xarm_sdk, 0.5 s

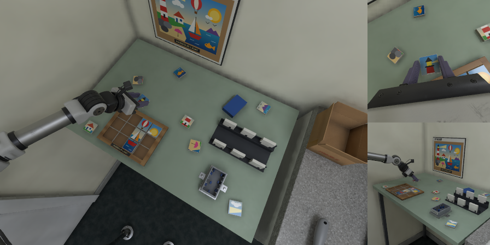R 837 122 913, 60 -29 -75, -44 -90 0, 47. Base. Camera 553 -167 1561, 34 12 -93, 31 -95 -1
arm.set_servo_cartesian([837.2, 121.9, 913.3, 180.0, -41.8, -25.8])
arm.set_gripper_position(360)
base.move(0.0, 0.0, 0.0)

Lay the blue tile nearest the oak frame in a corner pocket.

arm.set_servo_cartesian([771.1, 180.8, 896.5, 179.8, -41.9, -12.3])
arm.set_gripper_position(275)
base.move(0.2, -0.1, 0.0)
